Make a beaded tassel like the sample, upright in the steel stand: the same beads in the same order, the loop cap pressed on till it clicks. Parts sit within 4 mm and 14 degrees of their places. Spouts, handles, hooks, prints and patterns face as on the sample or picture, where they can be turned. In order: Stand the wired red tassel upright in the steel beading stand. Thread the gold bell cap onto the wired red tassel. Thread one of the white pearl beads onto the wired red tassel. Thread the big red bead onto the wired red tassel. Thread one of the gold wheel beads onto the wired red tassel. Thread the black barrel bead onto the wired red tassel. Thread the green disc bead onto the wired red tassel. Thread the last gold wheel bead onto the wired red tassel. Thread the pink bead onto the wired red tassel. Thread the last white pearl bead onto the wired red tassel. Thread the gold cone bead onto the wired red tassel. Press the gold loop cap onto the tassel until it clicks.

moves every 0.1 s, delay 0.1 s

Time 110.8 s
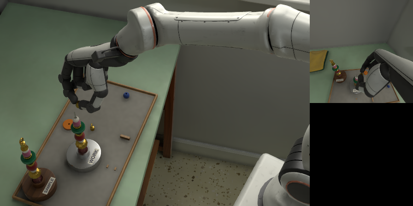C554 R452723414477588460429513569001t525551655i526582657m509564589r485561579l468559572e578630371

R495502493499502500500
R498507497
Rt501507497i501493497
Rt500504498i500496498
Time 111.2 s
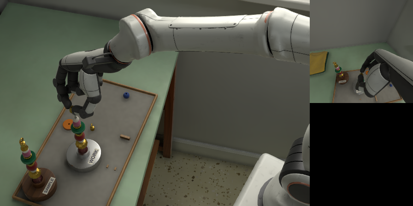C554 R449723411476588460431513571001t525551655i526582657m509564589r485561579l468559572e578630371

Rt500503498m500499501r500500501l501500501
Rm500499502l501499501
Rr500499502l501499502
Rm500500502
hold
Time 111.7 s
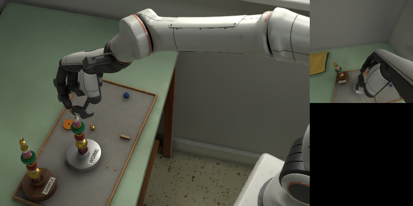C554 R449723411475588460431513571001t525550654i526582657m509563591r486560581l469559574e578630371

hold
R501500501
hold
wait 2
R502501500
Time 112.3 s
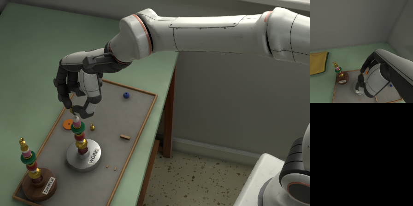C554 R449724411475588460431513571001t525550654i526582657m509564592r486560582l469558574e578630371

R502503500
R502504501
R502506500
R501509500
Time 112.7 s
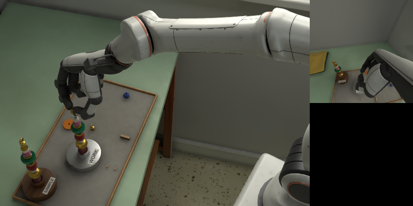C554 R449725411475588460431513571001t525550654i526582657m509564592r486560582l469558574e577630371

R501510500501501500500
R501510500
R501509500500500500500t500503499i500497499
R501506500t500501500i500499500
